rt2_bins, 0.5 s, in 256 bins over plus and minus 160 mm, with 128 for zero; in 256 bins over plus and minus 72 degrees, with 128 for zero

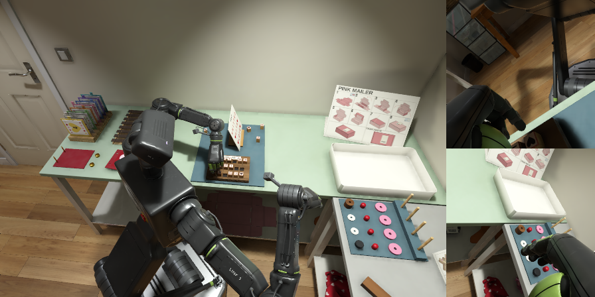R 360 -376 291, 0 0 -100, 100 0 0, 96, tips 15 -12 123, 21 106 124, 4 106 125, -13 107 122, -28 104 102. L 344 112 75, -1 -2 -100, 69 73 -2, 14, tips 15 -26 124, 16 -68 126, 6 -43 71, -10 -39 62, -21 -39 57. Base. Camera -138 -607 1107, 42 55 -72, 78 -62 -2

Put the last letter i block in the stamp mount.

0 128 128 128 128 128 128 0 128 128 128 128 128 128 128 128 128 128 128 128 128 128 128 167 201 138 130 128 182 215 128 128 128 128 128 128 128 129 131 128 128 129 128 127 129 128 128 128
